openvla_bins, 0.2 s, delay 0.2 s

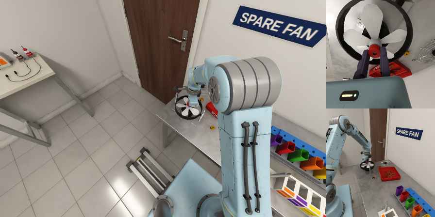R 158 -44 700, -1 56 83, 1 -83 56, 25. Camera 660, 0 -56 -83

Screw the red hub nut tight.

129 128 128 128 145 153 0
